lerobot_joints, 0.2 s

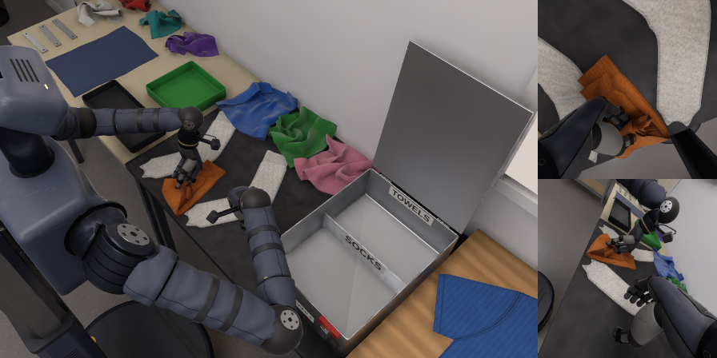R joints 43 52 -66 117 66 -53 -11, 423 -112 903, 0 0 -100, 36 93 0, 53, tips 15 13 124, 21 81 125, 4 81 125, -12 81 122, -27 82 109. L joints 36 29 -52 90 60 -104 55, 392 135 836, -81 -13 -57, -56 -8 82, 5, tips 15 -39 124, 23 -59 125, 4 -58 125, -13 -53 122, -27 -54 109. Torso joints 763. Base. Camera -26 -738 2062, 41 46 -79, 73 -68 -1
{"right_j1.pos": 43.4, "right_j2.pos": 51.8, "right_j3.pos": -65.7, "right_j4.pos": 117.5, "right_j5.pos": 66.1, "right_j6.pos": -53.2, "right_j7.pos": -11.5, "right_grip.pos": 55, "right_thumb_x.pos": 15.1, "right_thumb_y.pos": 13.0, "right_thumb_z.pos": 124.3, "right_index_x.pos": 21.3, "right_index_y.pos": 80.6, "right_index_z.pos": 125.1, "right_middle_x.pos": 4.2, "right_middle_y.pos": 80.6, "right_middle_z.pos": 124.9, "right_ring_x.pos": -12.4, "right_ring_y.pos": 80.6, "right_ring_z.pos": 121.8, "right_little_x.pos": -27.2, "right_little_y.pos": 82.4, "right_little_z.pos": 108.7, "left_j1.pos": 35.9, "left_j2.pos": 28.8, "left_j3.pos": -51.8, "left_j4.pos": 90.1, "left_j5.pos": 59.5, "left_j6.pos": -103.9, "left_j7.pos": 54.7, "left_grip.pos": 5, "left_thumb_x.pos": 15.3, "left_thumb_y.pos": -38.6, "left_thumb_z.pos": 123.9, "left_index_x.pos": 22.9, "left_index_y.pos": -58.5, "left_index_z.pos": 125.4, "left_middle_x.pos": 4.0, "left_middle_y.pos": -58.2, "left_middle_z.pos": 125.3, "left_ring_x.pos": -12.9, "left_ring_y.pos": -53.0, "left_ring_z.pos": 121.9, "left_little_x.pos": -27.3, "left_little_y.pos": -54.1, "left_little_z.pos": 109.2, "t1.pos": 762.7, "forward.pos": 0.0, "left.pos": 0.0, "turn_left.pos": 0.0}

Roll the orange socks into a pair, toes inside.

{"right_j1.pos": 43.5, "right_j2.pos": 51.8, "right_j3.pos": -65.8, "right_j4.pos": 117.4, "right_j5.pos": 66.1, "right_j6.pos": -53.2, "right_j7.pos": -11.5, "right_grip.pos": 55, "right_thumb_x.pos": 15.2, "right_thumb_y.pos": 13.1, "right_thumb_z.pos": 124.3, "right_index_x.pos": 21.3, "right_index_y.pos": 80.7, "right_index_z.pos": 125.1, "right_middle_x.pos": 4.3, "right_middle_y.pos": 79.9, "right_middle_z.pos": 124.9, "right_ring_x.pos": -12.4, "right_ring_y.pos": 81.0, "right_ring_z.pos": 121.1, "right_little_x.pos": -27.1, "right_little_y.pos": 81.8, "right_little_z.pos": 109.2, "left_j1.pos": 35.8, "left_j2.pos": 28.8, "left_j3.pos": -52.0, "left_j4.pos": 90.6, "left_j5.pos": 59.0, "left_j6.pos": -103.7, "left_j7.pos": 55.1, "left_grip.pos": 0, "left_thumb_x.pos": 19.2, "left_thumb_y.pos": -67.5, "left_thumb_z.pos": 110.1, "left_index_x.pos": 20.4, "left_index_y.pos": -41.4, "left_index_z.pos": 118.5, "left_middle_x.pos": 4.5, "left_middle_y.pos": -49.1, "left_middle_z.pos": 121.4, "left_ring_x.pos": -12.8, "left_ring_y.pos": -52.7, "left_ring_z.pos": 121.7, "left_little_x.pos": -27.2, "left_little_y.pos": -53.9, "left_little_z.pos": 109.2, "t1.pos": 762.7, "forward.pos": 0.0, "left.pos": 0.0, "turn_left.pos": 0.0}
